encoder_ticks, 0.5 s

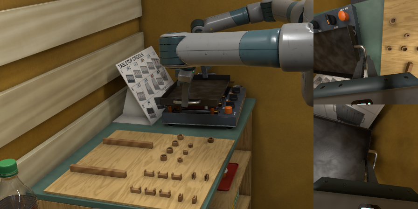R joints 93 73 -106 81 -108 82 12, 551 -731 989, -4 -37 -93, 0 -93 37, 7. L joints 87 -11 -98 78 79 -65 93, 561 -288 988, 15 -29 -95, 2 96 -29, 12. Torso joints 797. Base. Camera 203 1339 1528, 27 -91 -31, -96 -26 -6
3101,2879,841,2964,814,2983,2180,7,3037,1917,929,2938,2944,1307,3103,12,797,0,0,2048

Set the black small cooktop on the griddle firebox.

3105,2881,828,2959,805,2972,2176,0,3033,1905,929,2930,2933,1310,3118,0,799,0,0,2047
